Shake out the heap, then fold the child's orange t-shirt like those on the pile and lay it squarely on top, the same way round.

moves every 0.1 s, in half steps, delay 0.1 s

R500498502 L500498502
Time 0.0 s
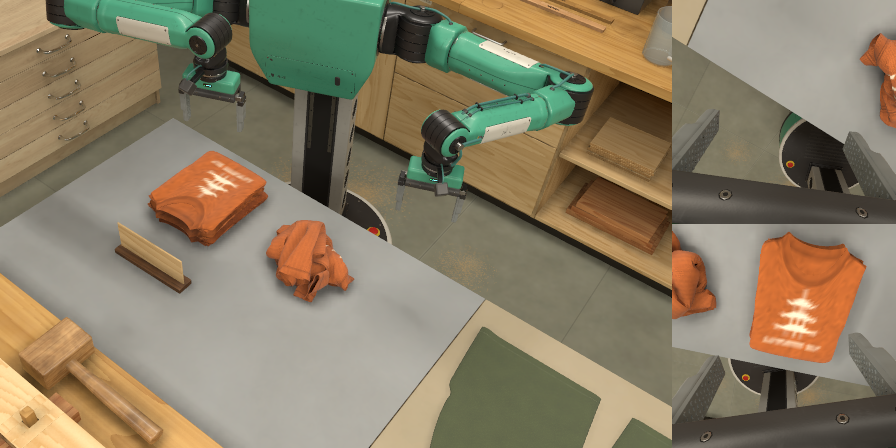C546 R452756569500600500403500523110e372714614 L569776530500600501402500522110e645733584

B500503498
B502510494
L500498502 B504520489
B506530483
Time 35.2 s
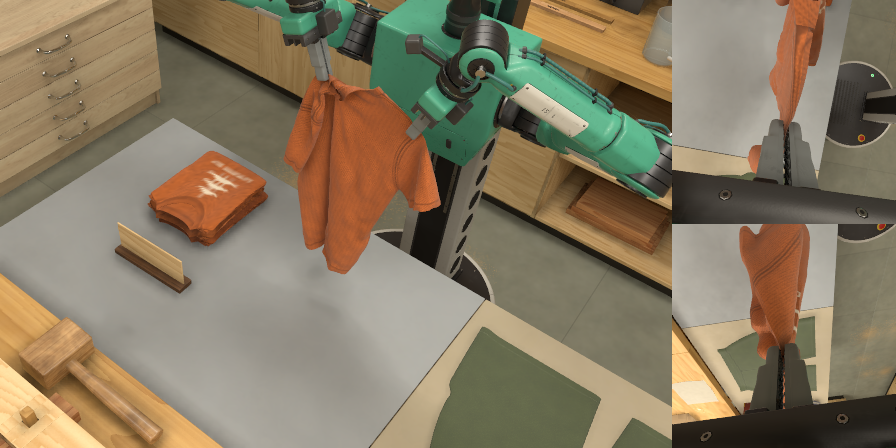C546 R509693529529594480557500582003e454687610 L549699501469593521557500582003e648694486

R499498504 L504494501497500495500
hold
hold
L502498502
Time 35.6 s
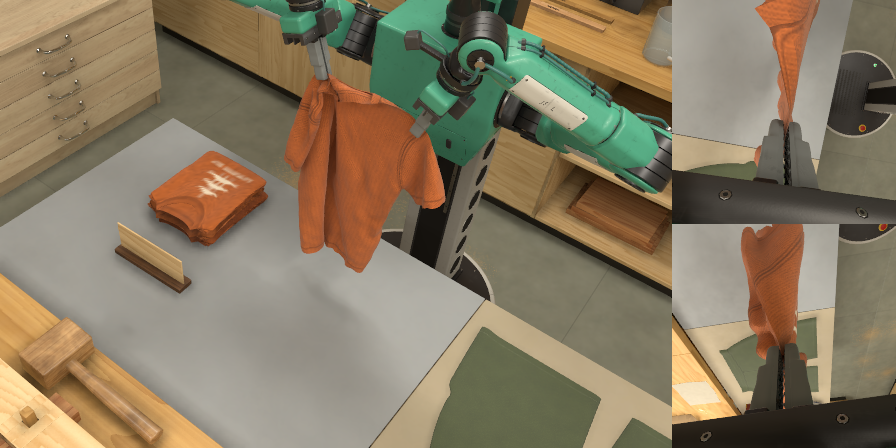C546 R509693529528594480558500582003e454687611 L550698500472594519557500582003e647692487

hold
hold
hold
hold
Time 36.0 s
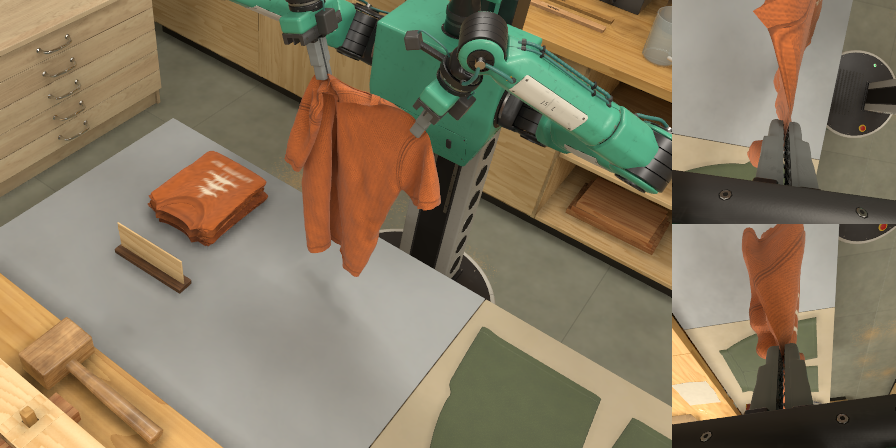C546 R509693529528594480558500582003e454687611 L550698500472594519557500582003e647692487

hold
hold
hold
hold
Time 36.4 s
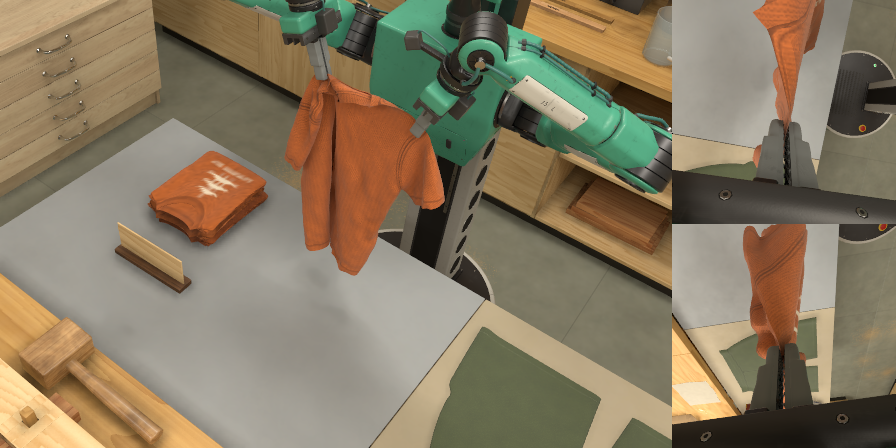C546 R509693529528594480558500582003e454687611 L550698500472594519557500582003e647692487

hold
hold
hold
hold
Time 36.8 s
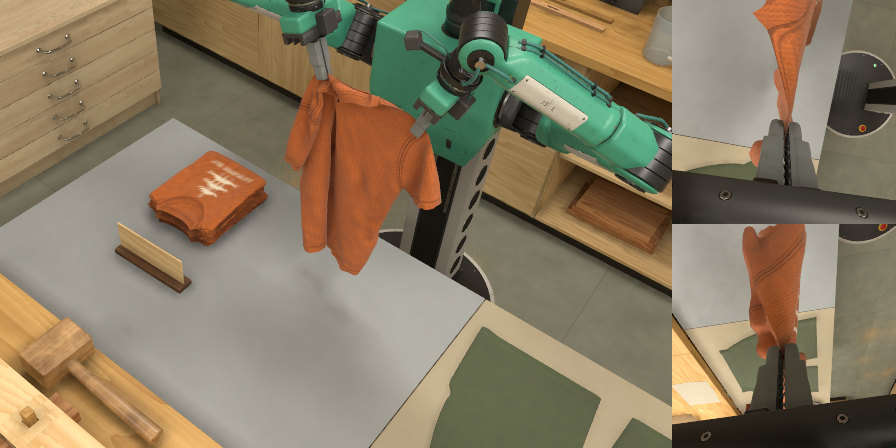C546 R509693529528594480558500582003e454687611 L550698500472594519557500582003e647692487

hold
hold
hold
hold
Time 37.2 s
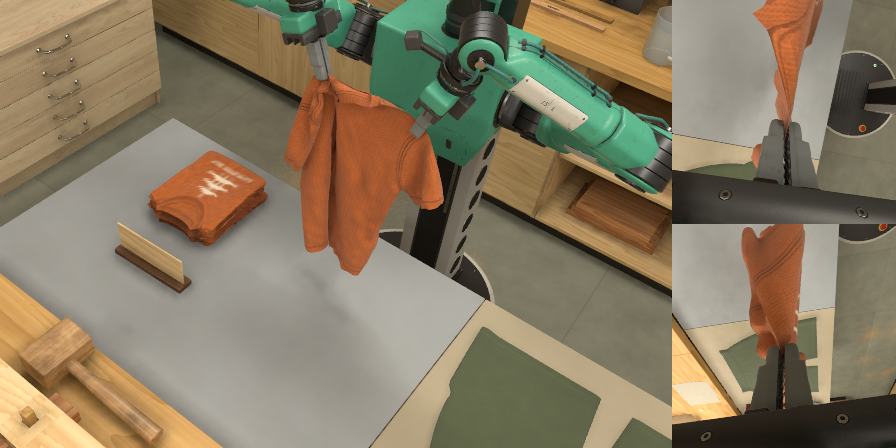C546 R509693529528594480558500582003e454687611 L550698500472594519557500582003e647692487

hold
hold
hold
R504510501495500493500 L497496506
R508524499490500486500 L495496507
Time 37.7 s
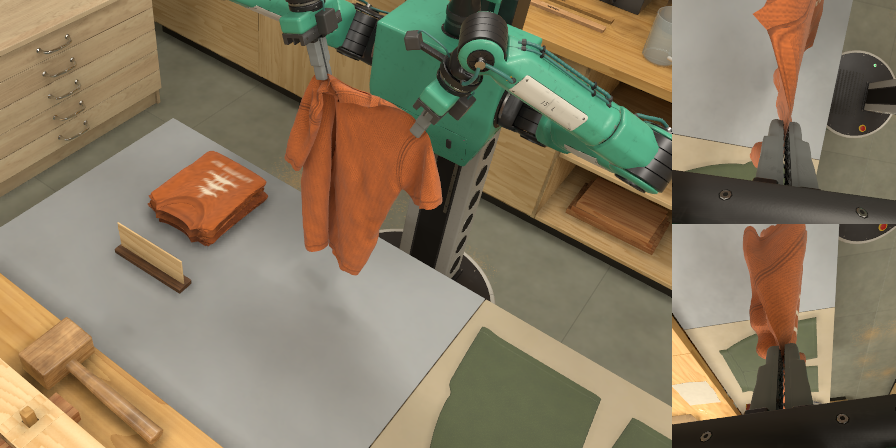C546 R509693529528594480558500582003e454687611 L550698500472594519557500582003e647692487

R508534497487500480500 L490494511498500498500
R511538496485500476500 L486492512
R513544494482498473500 L486492514498500498500
R515548492480498471500 L486492512498500498500
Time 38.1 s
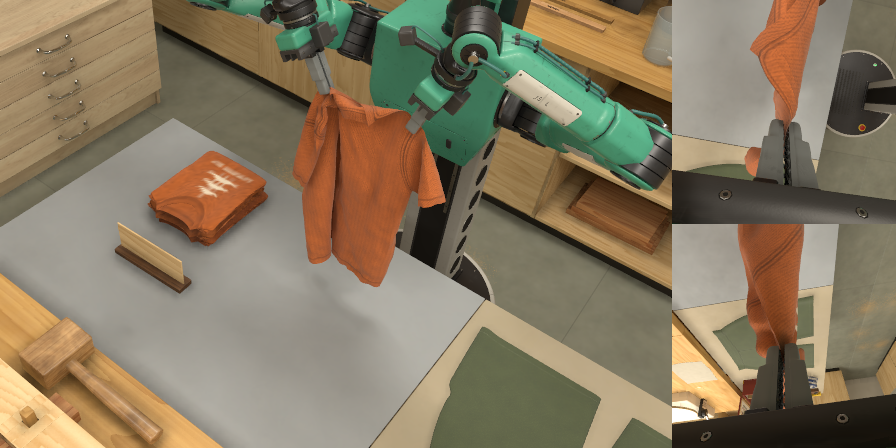C546 R511701527542586471558500582003e448695614 L547697502473594519557500582003e644691487

R517552492478500470500 L486490512496500497500e478484509
R517552492478502469500e465576531 L484490514496500497500e476482509
R517552492479500467500e467578532 L486490516499500496500e477486507
R515552492479500467500 L486492516
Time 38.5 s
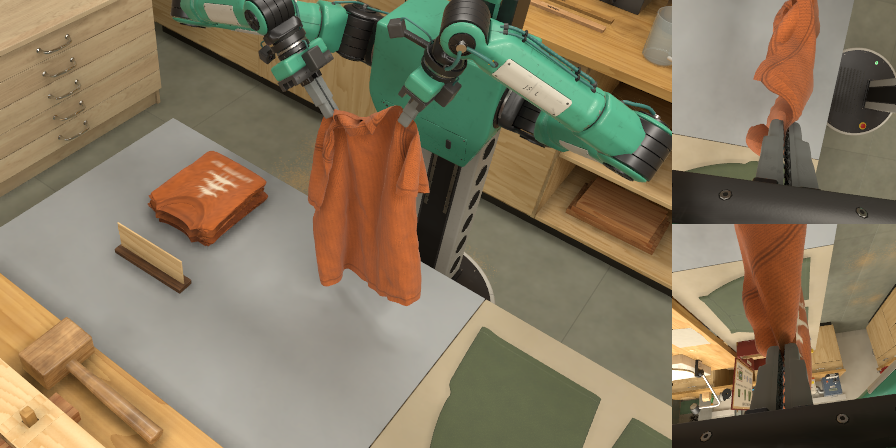C546 R515712525559569458558500582003e440711619 L544695504475595517557500582003e640688489

R515554492478500469500 L486492512498500498500
R513548492478500470500 L486492510496500497500
R513542494480500473500 L488492512
R511538496483500475500 L490492513498500498500
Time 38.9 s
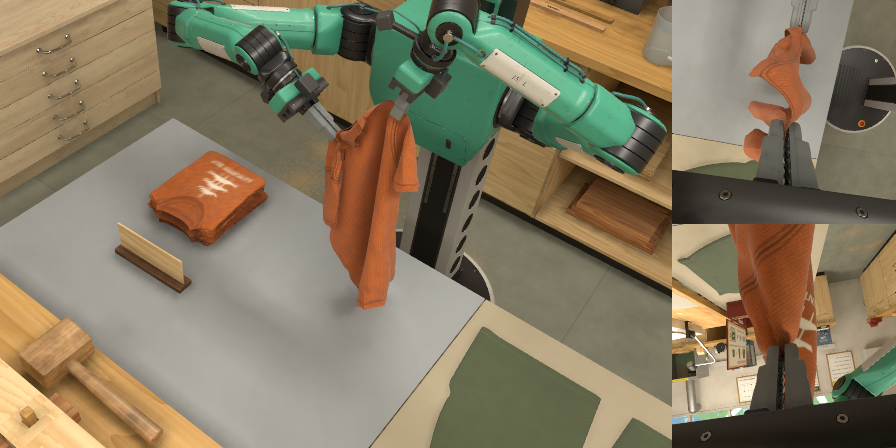C546 R517724523572547449558500582003e434728626 L541694506478596516557500582003e636685490

R511534496487500480500 L492494511
R509526495488500484537 L493494507
R507514497493500491500 L497496504500500500500
hold
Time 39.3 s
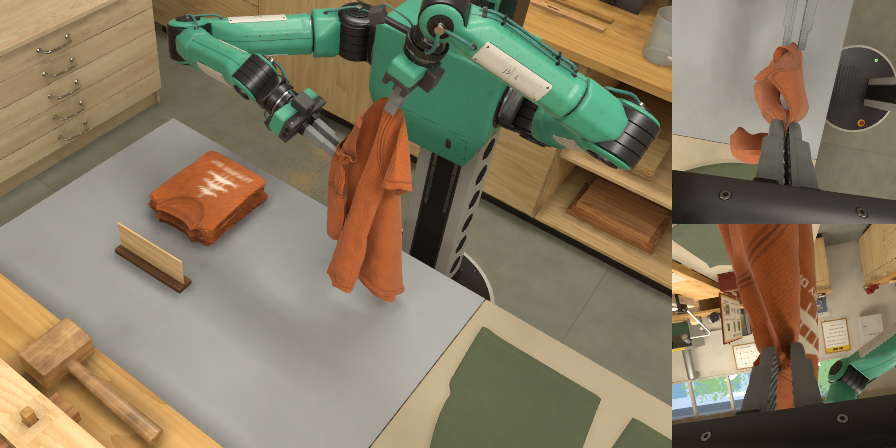C546 R519730522578532445558500582023e433741629 L539693508478596515557500582003e633684491

R504498503
R499500506498500500507
R479514517498500498500
R459528532497500495508
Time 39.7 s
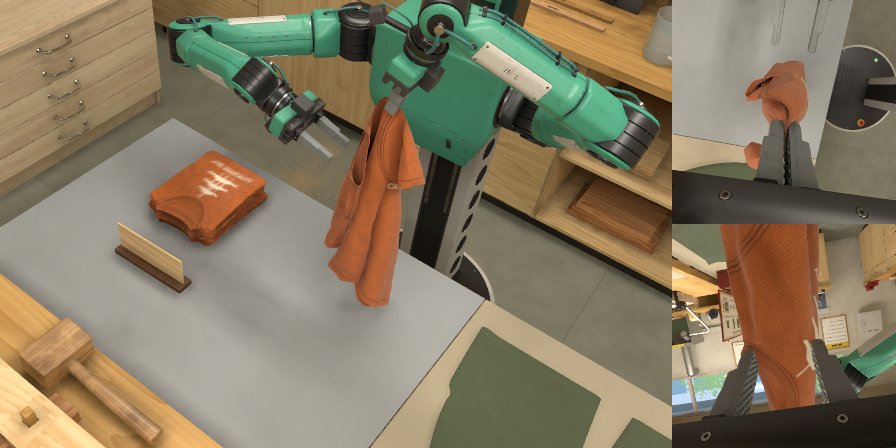C546 R518731522578530445557500582047e433743629 L539693508479597515557500582003e633683491

R446536540497500493500
R443538542495500493507
R446538540495500493500e502534567
R450538539497500495508
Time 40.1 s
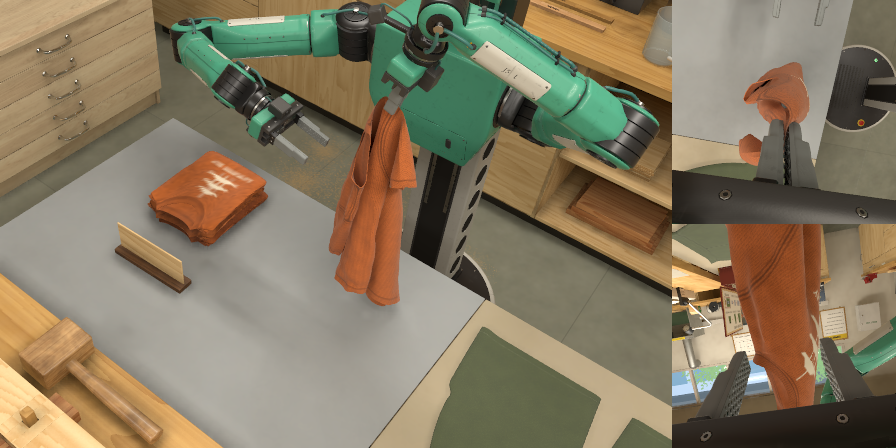C546 R507739530579525444558500582062e432751642 L538693508479597515557500582003e633683491

R448536539497498495500
R452534537497498495500
R470520524
R491506509
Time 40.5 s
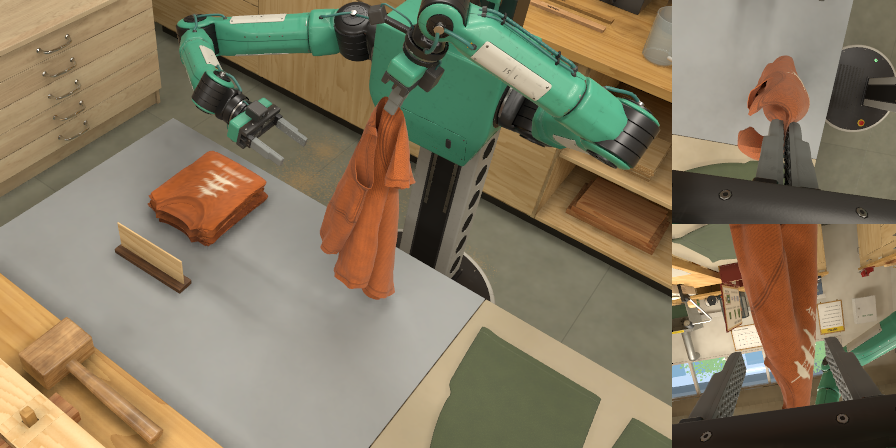C546 R496747538580521444557500582070e434757656 L538693508479597515557500582003e633684491

R502500498500500500500
R504498499
hold
hold
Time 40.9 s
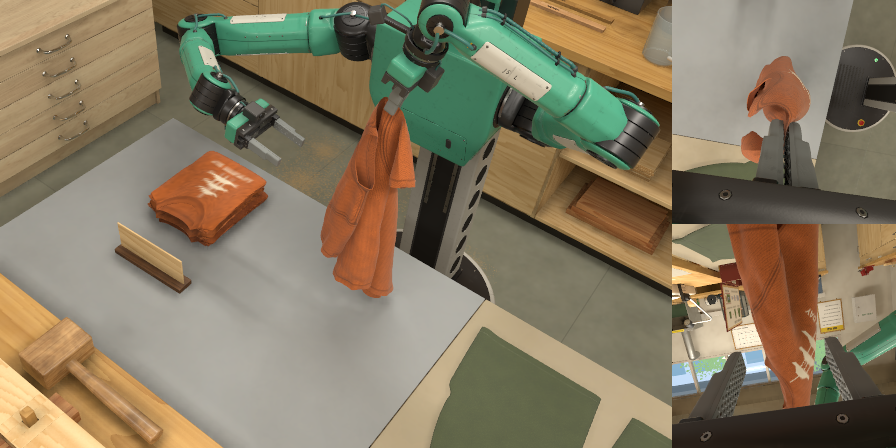C546 R496747538580521444557500582070e434757658 L539693508479597515557500582003e633684491

R502498500
R504498499 L504498501
hold
hold
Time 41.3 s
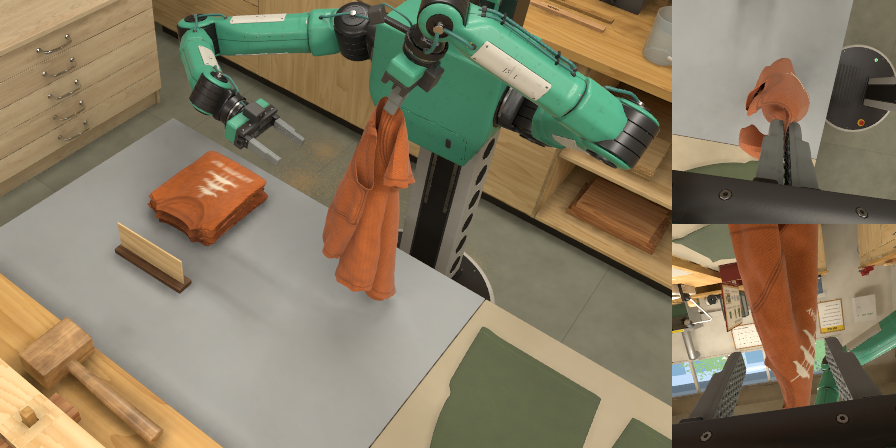C546 R496747538580521444557500582070e434757658 L539693508479597515557500582003e633684491

hold
L504498503
hold
hold
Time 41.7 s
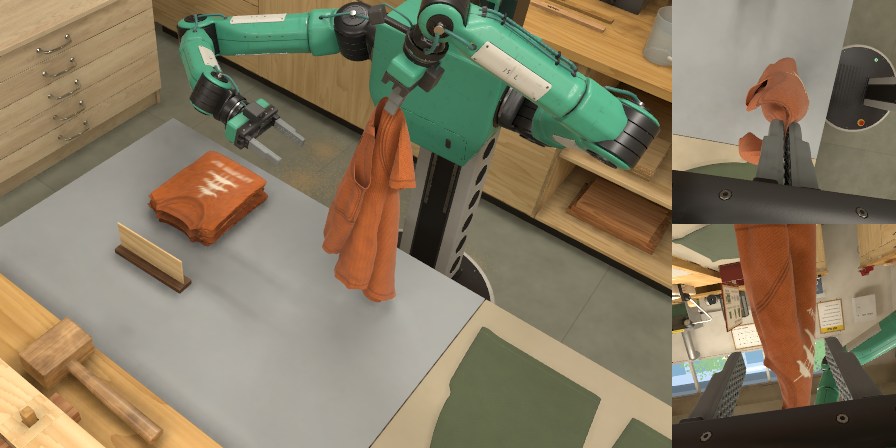C546 R496747538580521444557500582070e434757657 L539693508479597515557500582003e633684491

hold
R502498500
hold
hold
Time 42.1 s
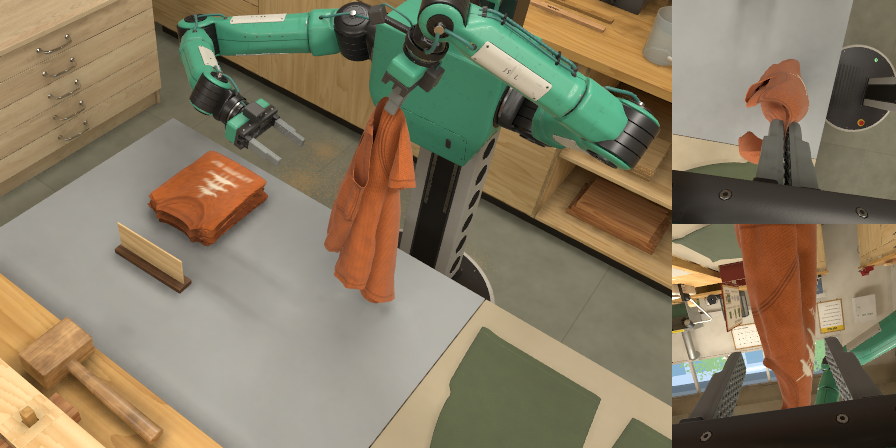C546 R496747538580521444557500582070e434757657 L539693508479597515557500582003e633684491

hold
hold
hold
hold
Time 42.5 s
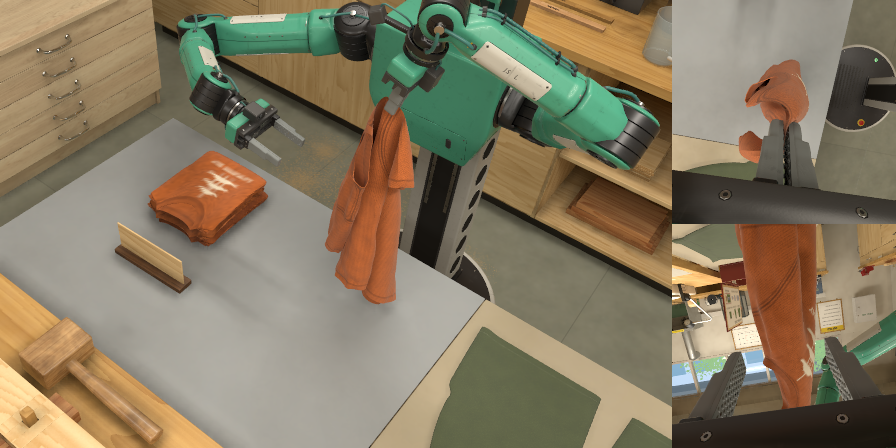C546 R496747538580521444557500582070e434757657 L539693508479597515557500582003e633684491

hold
hold
hold
hold
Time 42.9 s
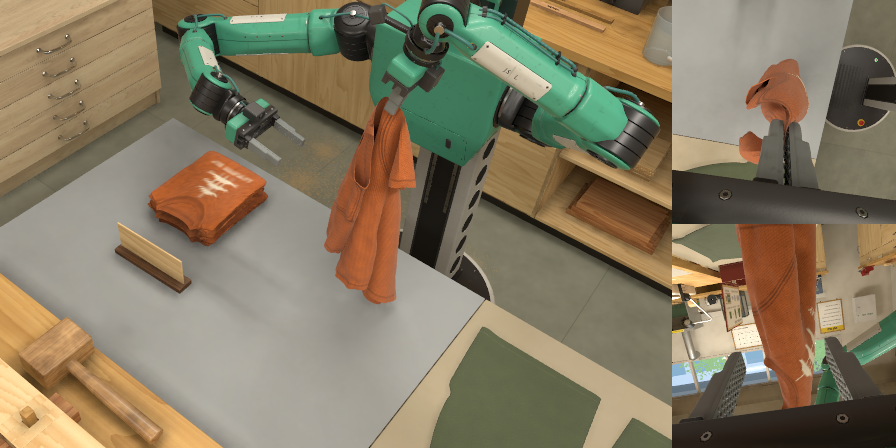C546 R496747538580521444557500582070e434757657 L539693508479597515557500582003e633684491

hold
hold
hold
hold
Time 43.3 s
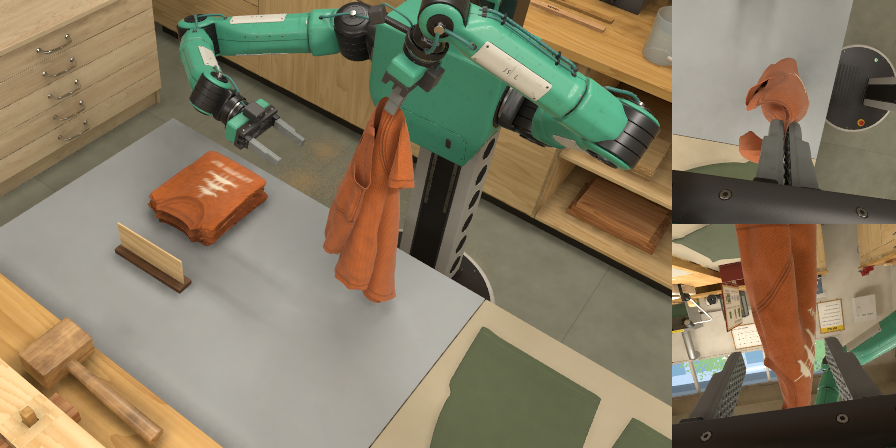C546 R496747538580521444557500582070e434757657 L539693508479597515557500582003e633684491

hold
hold
hold
hold
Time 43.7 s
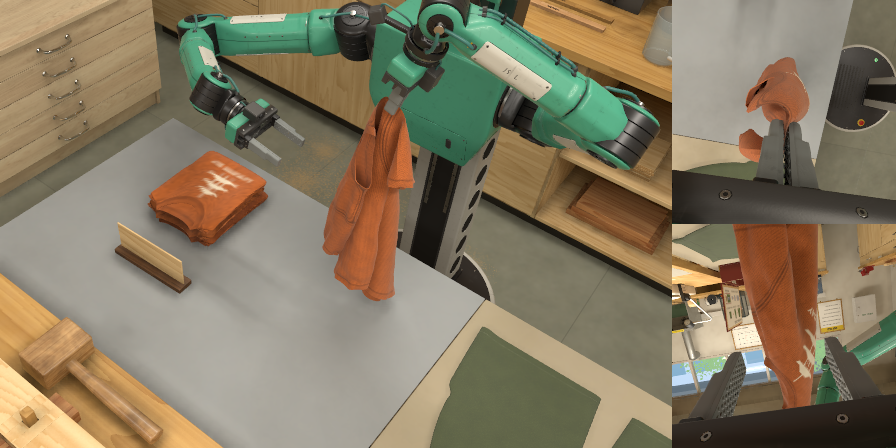C546 R496747538580521444557500582070e434757657 L539693508479597515557500582003e633684491

hold
hold
hold
hold
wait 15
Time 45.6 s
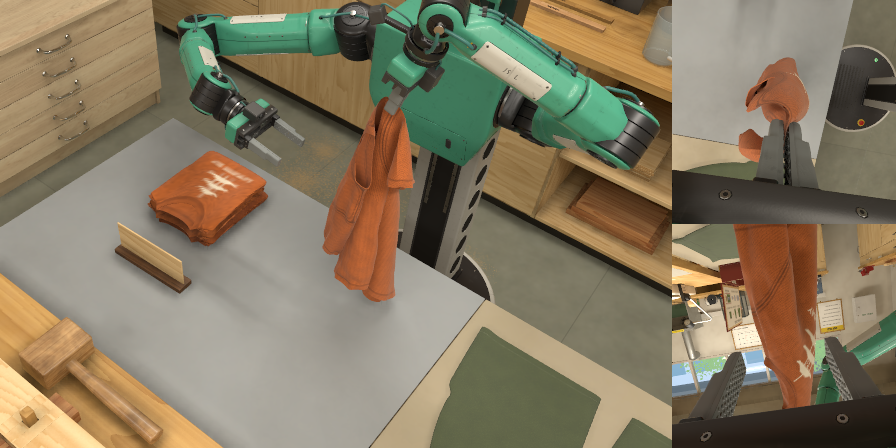C546 R496747538580521444557500582070e434757657 L539693508479597515557500582003e633684491

hold
hold
hold
hold
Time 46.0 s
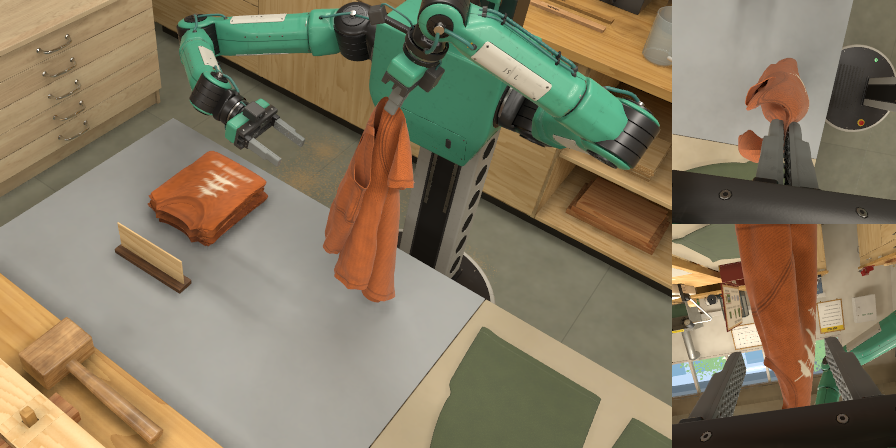C546 R496747538580521444557500582070e434757657 L539693508479597515557500582003e633684491

hold
L504498501498510502500
L504498501495522503500
L504498501493530505500
L502498502491536505500e492506497
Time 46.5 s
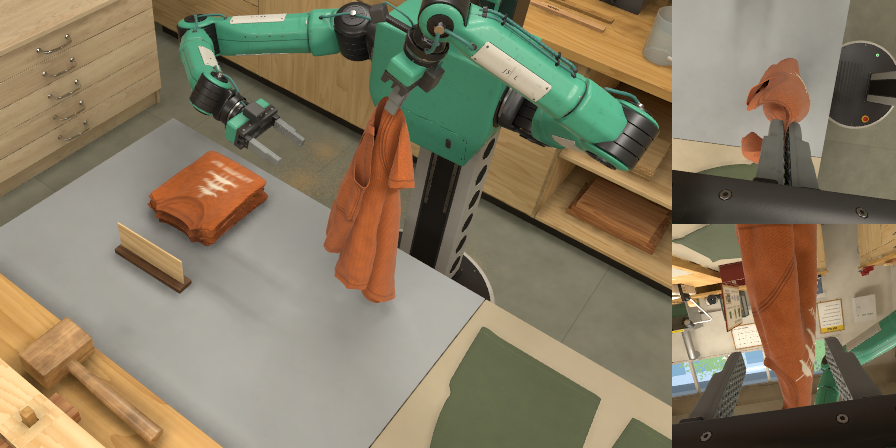C546 R496747538580521444557500582070e434757657 L539693508479597515563502577003e632684490

L504498503489542506500
L504498503489548508500
L504498501489552508500
L502498500487554508500e485514492
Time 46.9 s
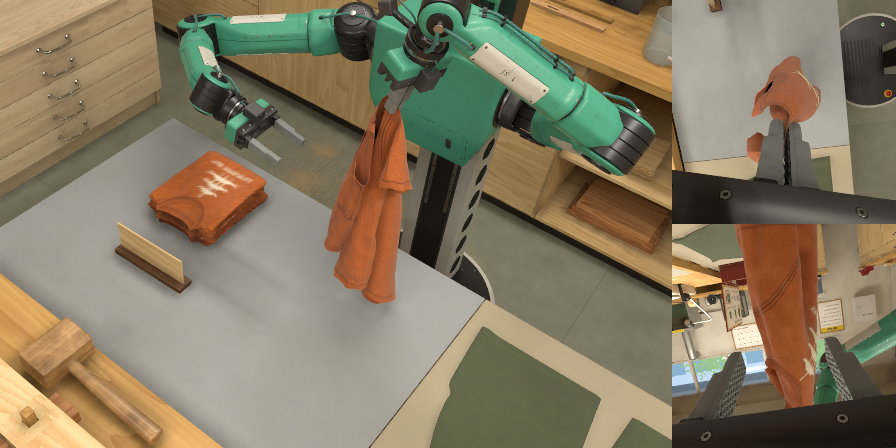C546 R496747538580521444557500582070e434757657 L539693508479597515583510555003e631686489

L502498500487558508500
L504498503486560510500e489512494
L504498503484564510500e500498502
L504498503484566510500e500498502
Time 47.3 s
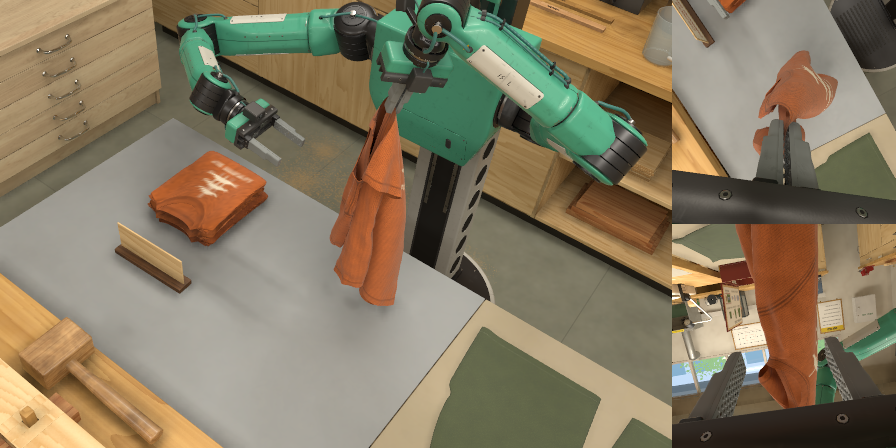C546 R496747538580521444557500582070e434757657 L539693508479597515597519515003e629689487

L504498503484566510500e494504497
L502500500484566510500e500500500
R502498500 L502498500486566510500
L504496501486562510500e496506497
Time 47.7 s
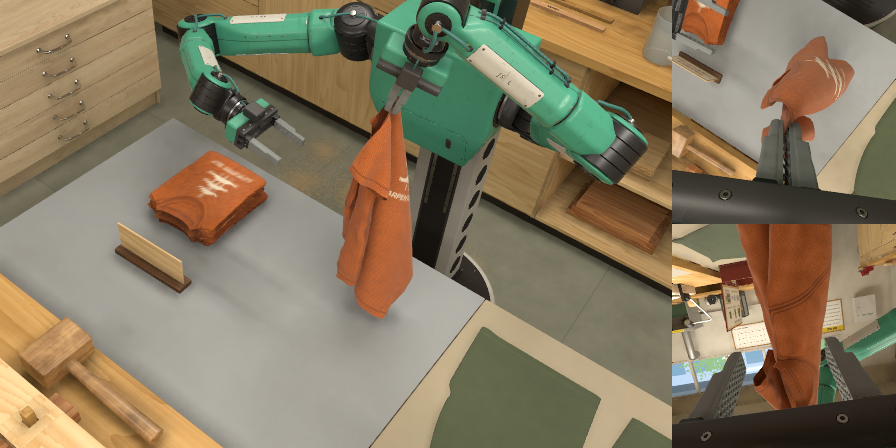C546 R496747538580521444557500582070e434757657 L539693508479597515593524471003e629689488

L504498501486560510500e504496503
L504498501486558510500e504496503
L504498503487554508500
L502498502489550508500
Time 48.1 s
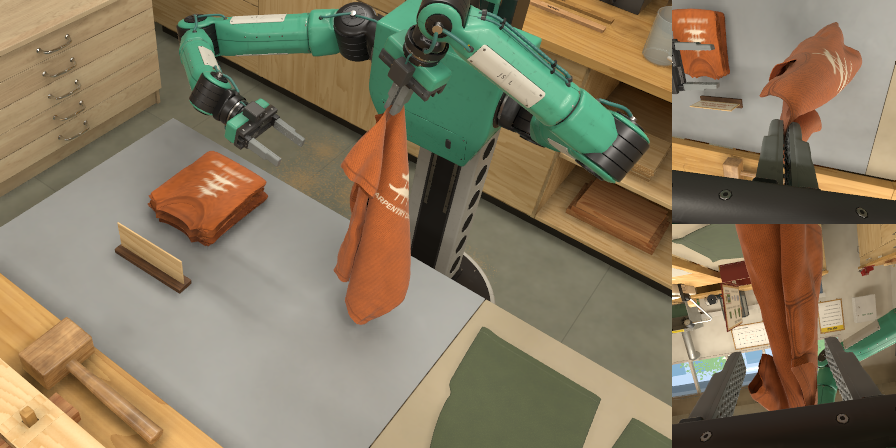C546 R496747538580521444557500582070e434757657 L539693508479597515565525428003e630688488

L502500500491544507500
L504500501491538507500e493510495
L504498503491532505500
L504496503493526505500
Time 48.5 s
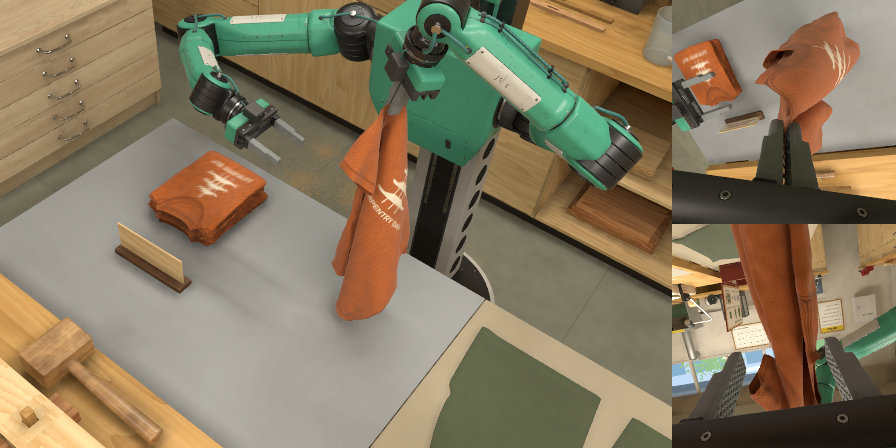C546 R496747538580521444557500582070e434757657 L539693508479597515536522409003e628691486

L502498500497516504500
hold
L504498501
hold
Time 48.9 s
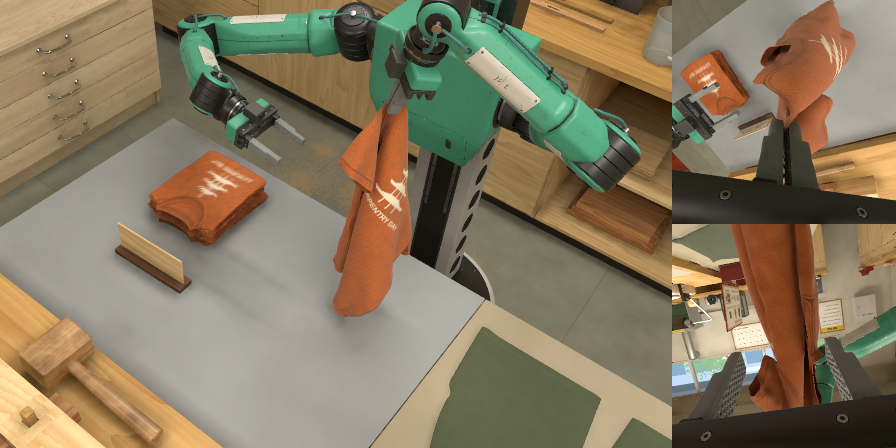C546 R496747538580521444557500582070e434757657 L539693508478596515524520405003e627692486

hold
hold
hold
hold
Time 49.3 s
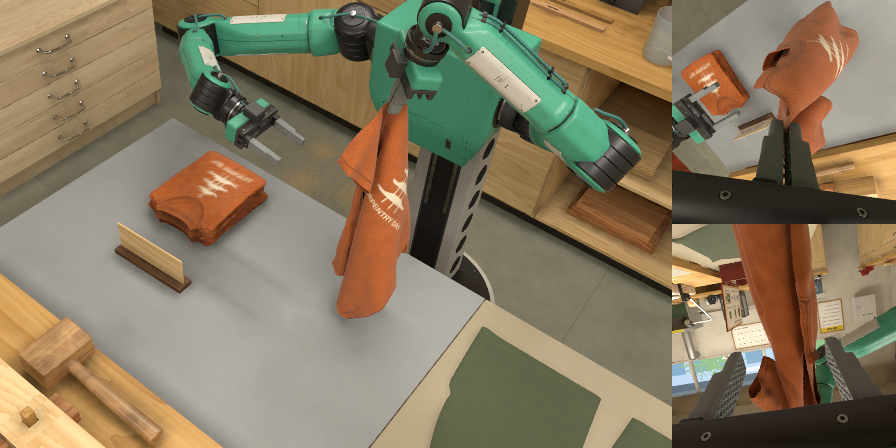C546 R496747538580521444557500582070e434757657 L539693508478596515524520405003e627692486

hold
hold
hold
hold
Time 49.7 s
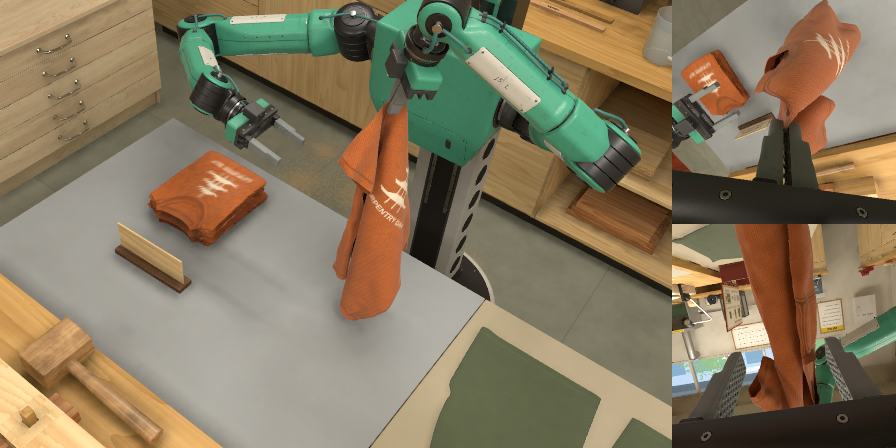C546 R496747538580521444557500582070e434757657 L539693508478596515524520405003e627692486

hold
hold
hold
hold
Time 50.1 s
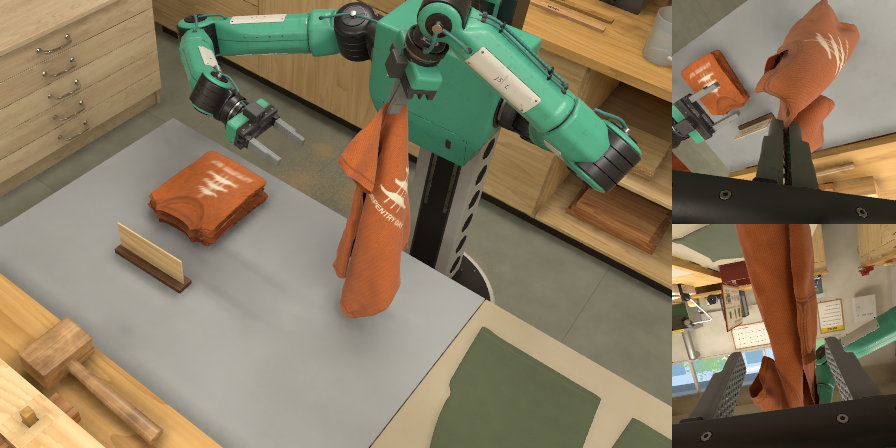C546 R496747538580521444557500582070e434757657 L539693508478596515524520405003e627692486

hold
hold
hold
hold
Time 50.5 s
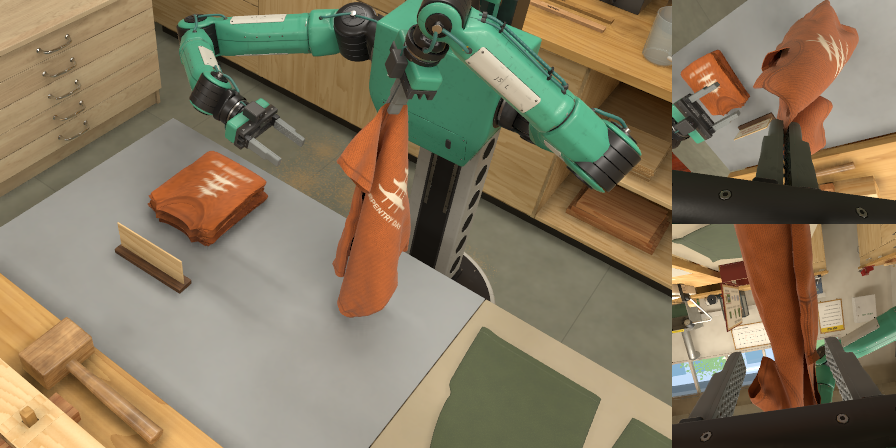C546 R496747538580521444557500582070e434757657 L539693508478596515524520405003e627692486

hold
hold
hold
R540504492500500500493
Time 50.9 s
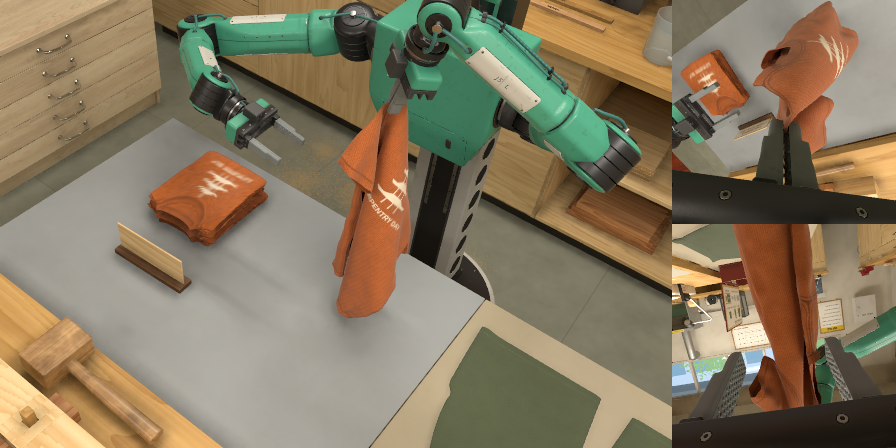C546 R496747538580521444557500582070e434757657 L539693508478596515524520405003e627692486

R578510481500500500487
R599512476
R595512476500500500493e499500441
R592510477e499492437
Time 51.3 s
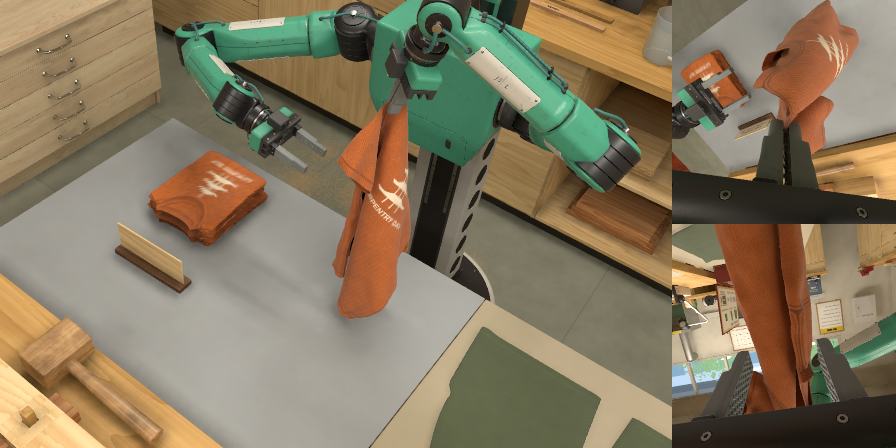C546 R508749535580521444557500582057e434759650 L539693508478596515524520405003e627692486

R588510479
R572510478
R550508477
R540508476
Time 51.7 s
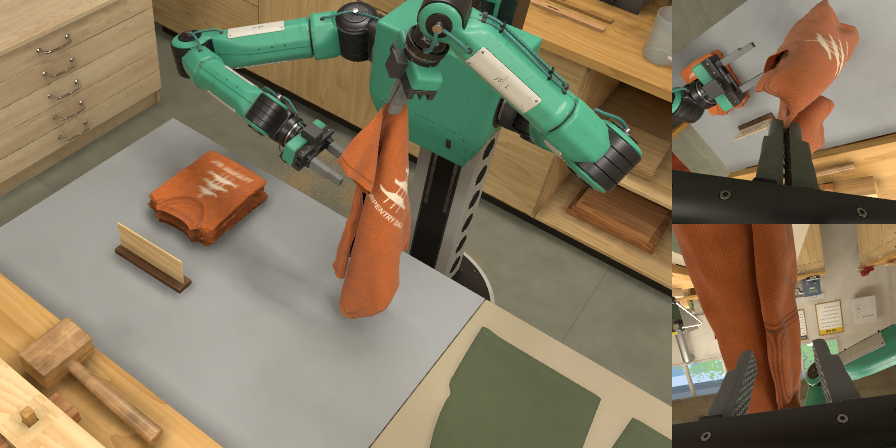C546 R527752529580521444557500582050e434757637 L539693508478596515524520405003e627692486

R538508475
R540508476
R538508477
R524504487
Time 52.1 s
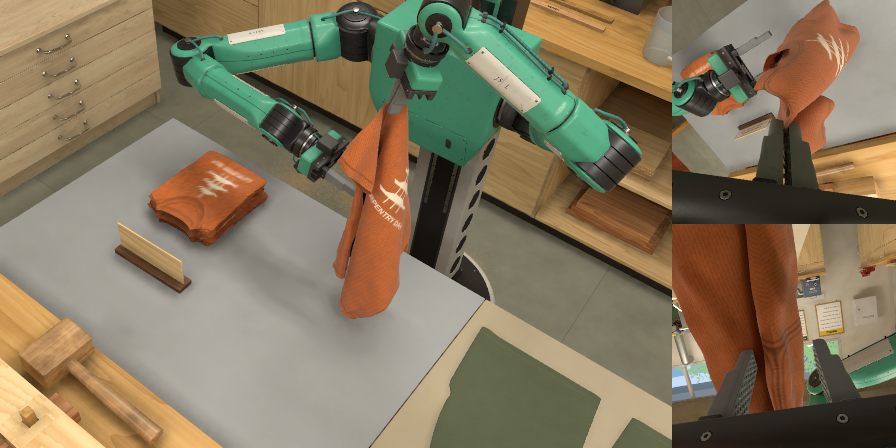C546 R535754523580520444557500582050e435755628 L539693508478596515524520405003e627692486

R508500497
hold
hold
hold
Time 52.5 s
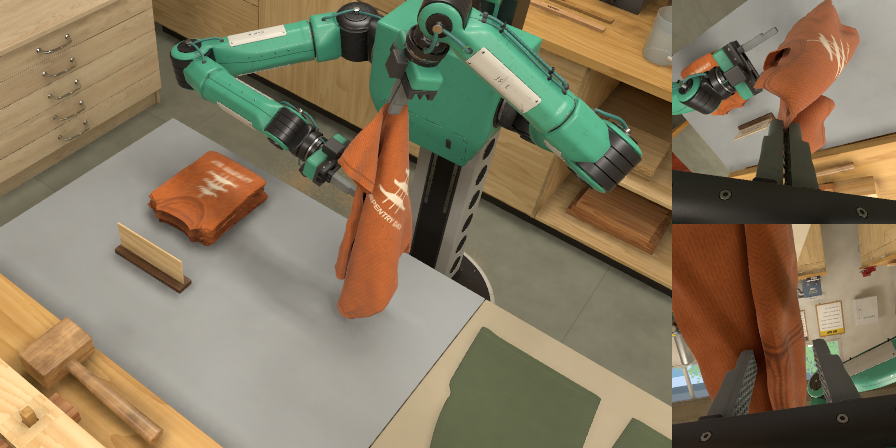C546 R537754522580521444557500582050e435755624 L539693508478596515524520405003e627692486

hold
hold
hold
hold
